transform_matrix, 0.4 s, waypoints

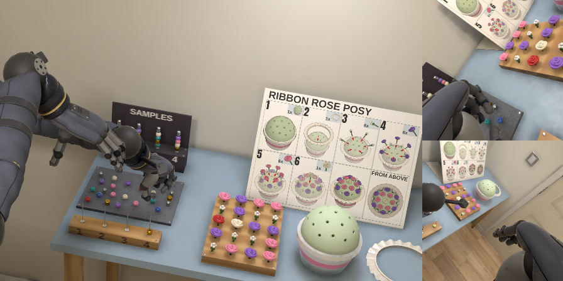R 502 -127 362, 0 0 -100, 100 0 0, 96, tips 15 -12 123, 21 106 124, 4 106 125, -13 107 122, -28 104 102. L 682 99 87, 0 -1 -100, -79 -62 1, 9, tips 18 -30 107, 18 -64 108, 6 -43 74, -10 -40 66, -21 -39 60. Camera 459 -1225 1162, 21 81 -56, 98 -17 11
right matrix: 0.001 1.000 0.000 0.502 1.000 -0.001 0.000 -0.127 0.000 0.000 -1.000 0.362; gripper: 0.096; thumb: 0.015 -0.012 0.123; index: 0.021 0.106 0.124; middle: 0.004 0.106 0.125; ring: -0.013 0.107 0.122; little: -0.028 0.104 0.102
left matrix: 0.616 -0.788 -0.004 0.682 -0.788 -0.616 -0.005 0.099 0.002 0.006 -1.000 0.087; gripper: 0.009; thumb: 0.018 -0.030 0.107; index: 0.018 -0.064 0.108; middle: 0.006 -0.043 0.074; ring: -0.010 -0.040 0.066; little: -0.021 -0.039 0.060

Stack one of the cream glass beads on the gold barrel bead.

left matrix: 0.785 -0.619 0.001 0.726 -0.619 -0.785 0.000 0.232 0.001 -0.001 -1.000 0.031; ring: -0.010 -0.040 0.065
